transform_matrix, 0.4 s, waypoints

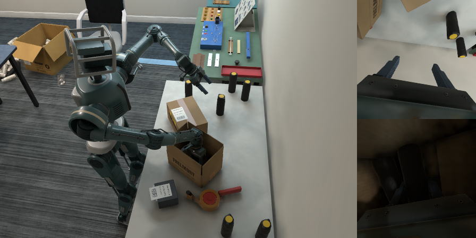R 521 -18 48, 8 -25 -96, -83 51 -21, 51. L 526 299 371, 67 -6 -74, 9 100 0, 85. Base. Camera 680 -986 1496, -17 66 -73, 98 22 -4
right matrix: -0.545 -0.835 0.084 0.521 -0.821 0.511 -0.254 -0.018 0.169 -0.207 -0.964 0.048; gripper: 0.051
left matrix: -0.742 0.085 0.665 0.526 0.061 0.996 -0.059 0.299 -0.668 -0.003 -0.744 0.371; gripper: 0.085
base: 0.000 0.000 0.000

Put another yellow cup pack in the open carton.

right matrix: -0.544 -0.835 0.084 0.535 -0.822 0.510 -0.255 -0.027 0.170 -0.208 -0.963 0.041; gripper: 0.049
left matrix: -0.742 0.085 0.665 0.525 0.061 0.996 -0.059 0.299 -0.668 -0.003 -0.744 0.371
